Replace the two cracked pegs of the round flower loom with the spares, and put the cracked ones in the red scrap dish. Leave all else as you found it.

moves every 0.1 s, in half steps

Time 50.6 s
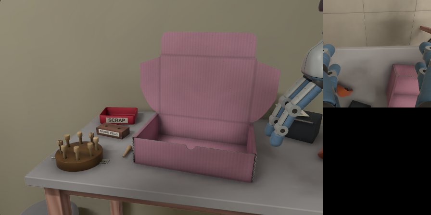C518 R564539338500600500401500517126t518426647i518574647m482574647r482426647e477444319

hold
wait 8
R494500502500502500500
R470500517499512496500t500504500i500496500m500496500r500504500
R440500533499522492500t500507500i500493500m500493500r500507500
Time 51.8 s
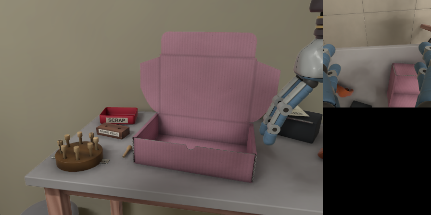C518 R560539341501600499403502523126t518428647i518571647m482571647r482429647e475443320

R415500546500530487500t500510500i500490500m500490500r500510500
R405500550501534485500t500510500i500490500m500490500r500510500
R402502553501536485500t500509500i500490500m500490500r500511500
R402502553503536486500t500507500i500489500m500489500r500511500
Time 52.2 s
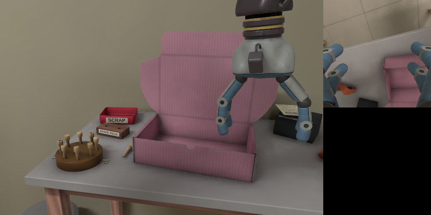C518 R541540351512599497412512545102t518441647i518559647m482559647r482441647e458436320

R402502553504534488500t500505500i500489500m500489500r500511500
R403500550506532487500t500505500i500489500m500489500r500511500
R407502549506532487500t500506500i500489499m500489499r500511498
R411500547506532487500t500507500i500489494m500489494r500511494
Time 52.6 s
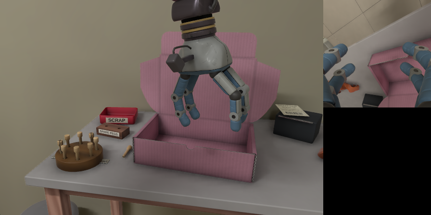C518 R522540362521598497426518565082t518448647i518546646m482546646r482455646e442432318

R414502544507530489500t500508500i500489490m500489490r500511490
R416502544507528491500t500509497i500489486m500489486r500510486
R418502543507526491500t500509494i500490489m500490489r500510489
R420500542509526490500t500509491i500490493m500490493r500510493
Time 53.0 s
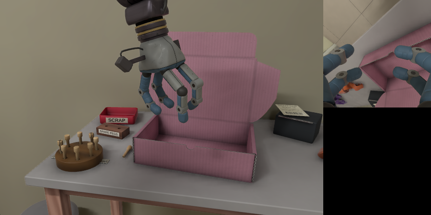C518 R505540371529596496441521578056t518459643i518531632m482531632r482469632e433430315

R419500540509526490500t500509488i500490497m500490497r500510497
R421502540509524490500t500510489i500490499m500490499r500510499
R421502540509524490500t500510493i500495500m500495500r500505500
R420500538509524490500t500508497i500495500m500495500r500505500
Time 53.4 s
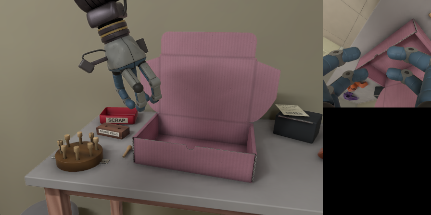C518 R489540380536593496458520588035t518471631i518522631m482522631r482478630e429430313

R419500540511524490500t500506499i500496500m500496500r500504500
R419502540513524489500t500505500
R416502539513524489500t500506500
R416502539515524488500t500506500
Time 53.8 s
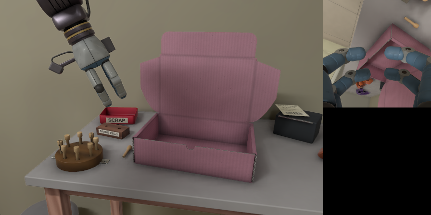C518 R473540388544590497475515596024t518478631i518518631m482518631r482482630e427430314

R415504542517524487500t500505500
R413508542517524487500t500502499i500494498m500494498r500506498
R413516542514524486500t500501500i500499500m500499500r500500501
R416526539514526486500i500501500m500501500r500499500
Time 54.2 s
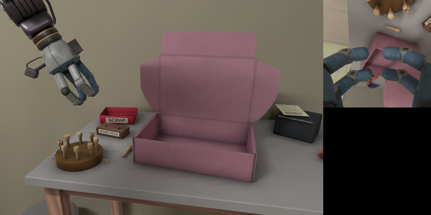C518 R456542397553585499493506600018t518482630i518515630m482515630r482484630e425431322

R424534536513524484500
R436534530512522485500
R462524518507514491500
hold
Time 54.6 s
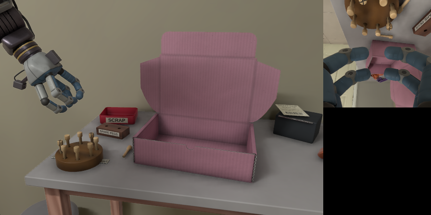C518 R445547403560580497506500600021t518482631i518518630m482518630r482482630e420434336

hold
hold
R515504507
R532510518
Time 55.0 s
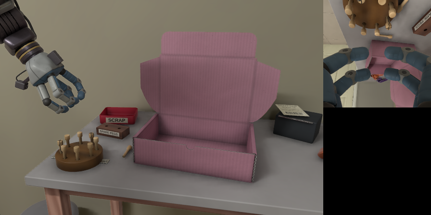C518 R447548404560580497506500600021t518482631i518518630m482518630r482482630e420434336

R548522527
R551536530
R541550525
R527556516
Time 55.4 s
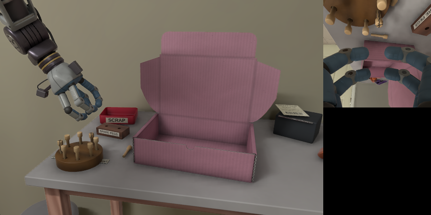C518 R456556409560580497506500600021t518482631i518518630m482518630r482482630e423437345

R514552508
R506540504
R501522502
hold
